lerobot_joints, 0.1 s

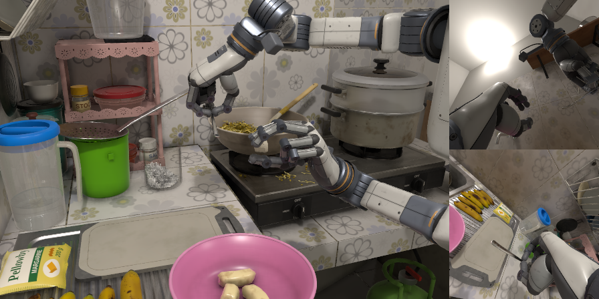R joints 85 50 -75 108 52 -95 57, 499 -215 251, -3 -21 -98, 99 -15 0, 0, tips 18 37 106, 19 52 108, 7 45 64, -10 42 57, -22 41 52. L joints 37 8 -89 89 -86 -93 114, 463 -54 239, 100 -9 -3, -5 -25 -97, 21, tips 15 -29 124, 23 -64 125, 6 -65 125, -10 -40 66, -21 -40 59. Torso joints 602. Camera 686 485 455, -28 -89 -35, -96 30 0
{"right_j1.pos": 85.0, "right_j2.pos": 49.7, "right_j3.pos": -74.6, "right_j4.pos": 108.4, "right_j5.pos": 52.2, "right_j6.pos": -94.9, "right_j7.pos": 57.2, "right_grip.pos": 0, "right_thumb_x.pos": 17.7, "right_thumb_y.pos": 36.6, "right_thumb_z.pos": 106.1, "right_index_x.pos": 19.5, "right_index_y.pos": 51.7, "right_index_z.pos": 107.9, "right_middle_x.pos": 6.5, "right_middle_y.pos": 44.7, "right_middle_z.pos": 64.3, "right_ring_x.pos": -10.3, "right_ring_y.pos": 41.6, "right_ring_z.pos": 57.4, "right_little_x.pos": -21.7, "right_little_y.pos": 41.1, "right_little_z.pos": 51.9, "left_j1.pos": 37.4, "left_j2.pos": 8.3, "left_j3.pos": -89.2, "left_j4.pos": 88.8, "left_j5.pos": -86.1, "left_j6.pos": -93.2, "left_j7.pos": 114.2, "left_grip.pos": 21, "left_thumb_x.pos": 14.6, "left_thumb_y.pos": -28.7, "left_thumb_z.pos": 124.4, "left_index_x.pos": 23.3, "left_index_y.pos": -63.9, "left_index_z.pos": 125.0, "left_middle_x.pos": 6.1, "left_middle_y.pos": -64.5, "left_middle_z.pos": 124.8, "left_ring_x.pos": -10.1, "left_ring_y.pos": -40.4, "left_ring_z.pos": 65.8, "left_little_x.pos": -21.2, "left_little_y.pos": -39.6, "left_little_z.pos": 59.0, "t1.pos": 601.6}

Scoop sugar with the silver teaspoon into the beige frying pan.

{"right_j1.pos": 84.5, "right_j2.pos": 57.3, "right_j3.pos": -74.5, "right_j4.pos": 113.8, "right_j5.pos": 53.5, "right_j6.pos": -96.2, "right_j7.pos": 60.0, "right_grip.pos": 0, "right_thumb_x.pos": 18.3, "right_thumb_y.pos": 40.7, "right_thumb_z.pos": 104.3, "right_index_x.pos": 20.1, "right_index_y.pos": 47.5, "right_index_z.pos": 105.4, "right_middle_x.pos": 6.5, "right_middle_y.pos": 44.3, "right_middle_z.pos": 64.6, "right_ring_x.pos": -10.5, "right_ring_y.pos": 41.8, "right_ring_z.pos": 57.3, "right_little_x.pos": -21.0, "right_little_y.pos": 40.2, "right_little_z.pos": 52.4, "left_j1.pos": 37.0, "left_j2.pos": 15.7, "left_j3.pos": -90.4, "left_j4.pos": 96.9, "left_j5.pos": -86.7, "left_j6.pos": -94.6, "left_j7.pos": 113.5, "left_grip.pos": 21, "left_thumb_x.pos": 14.6, "left_thumb_y.pos": -28.4, "left_thumb_z.pos": 123.9, "left_index_x.pos": 23.3, "left_index_y.pos": -64.7, "left_index_z.pos": 124.9, "left_middle_x.pos": 6.1, "left_middle_y.pos": -65.4, "left_middle_z.pos": 124.8, "left_ring_x.pos": -10.1, "left_ring_y.pos": -41.2, "left_ring_z.pos": 65.8, "left_little_x.pos": -21.5, "left_little_y.pos": -39.6, "left_little_z.pos": 58.4, "t1.pos": 603.4}
